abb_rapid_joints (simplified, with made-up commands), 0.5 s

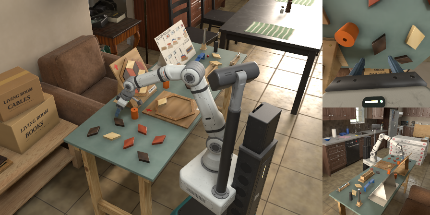R joints -19 19 100 2 37 -6, 621 199 87, 37 15 -92, -40 91 -1, 68. Torso joints 302. Base. Camera -551 1069 1179, 56 -58 -60, -72 -69 0
MoveAbsJ [-19.0,18.8,100.4,2.3,37.2,-6.4], v10, fine, tool0;
g_MoveTo 68.2;
Set_torso [302.5];
Set_base [0.0,0.0,0.0];

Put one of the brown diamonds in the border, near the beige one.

MoveAbsJ [-19.8,22.1,101.5,5.2,33.1,-11.7], v80, fine, tool0;
